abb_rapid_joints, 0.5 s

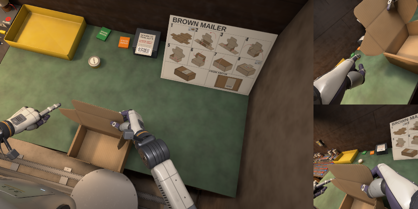R joints -12 49 -22 129 52 -36 56, 375 -99 1086, -9 82 -57, 99 3 -12, 0, tips 16 41 124, 21 53 126, 5 52 124, -12 50 121, -27 49 109. L joints -38 21 -2 134 23 -48 -11, 319 191 991, 16 -7 -99, -90 41 -17, 0, tips 26 -84 87, 27 -143 97, 5 -40 64, -10 -38 58, -21 -38 54. Torso joints 925. Base. Camera 208 -292 1871, 32 7 -94, 25 -97 1
T_ROB_R: MoveAbsJ [-11.5,48.9,-22.2,129.3,52.0,-35.9,56.1], vmax, fine, tool0;
T_ROB_R: g_MoveTo 0.0;
T_ROB_R: Set_thumb [16.1,40.6,123.9];
T_ROB_R: Set_index [21.5,52.6,125.8];
T_ROB_R: Set_middle [5.2,51.8,124.2];
T_ROB_R: Set_ring [-12.2,50.3,120.9];
T_ROB_R: Set_little [-27.4,49.1,109.1];
T_ROB_L: MoveAbsJ [-37.7,21.1,-2.4,134.3,23.4,-47.7,-11.4], vmax, fine, tool0;
T_ROB_L: g_MoveTo 0.0;
T_ROB_L: Set_thumb [26.5,-83.9,87.4];
T_ROB_L: Set_index [26.6,-143.1,97.2];
T_ROB_L: Set_middle [5.3,-40.3,63.8];
T_ROB_L: Set_ring [-10.2,-37.5,58.0];
T_ROB_L: Set_little [-21.2,-37.5,54.5];
Set_torso [925.2];
Set_base [0.0,0.0,0.0];

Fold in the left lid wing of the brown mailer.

T_ROB_R: MoveAbsJ [-12.9,48.6,-22.5,129.1,51.2,-34.8,55.5], vmax, fine, tool0;
T_ROB_R: Set_thumb [20.3,75.5,103.8];
T_ROB_R: Set_index [18.8,29.0,113.7];
T_ROB_R: Set_middle [5.0,43.2,119.5];
T_ROB_R: Set_ring [-11.9,45.7,118.9];
T_ROB_R: Set_little [-26.8,48.4,108.5];
T_ROB_L: MoveAbsJ [-37.1,23.1,-3.2,134.2,25.2,-47.7,-12.2], vmax, fine, tool0;
T_ROB_L: Set_thumb [26.4,-84.0,87.4];
T_ROB_L: Set_index [26.6,-143.2,97.1];
T_ROB_L: Set_middle [5.3,-40.3,63.7];
T_ROB_L: Set_ring [-10.4,-37.4,58.1];
T_ROB_L: Set_little [-20.7,-37.6,54.2];
Set_base [0.0,0.1,0.0];
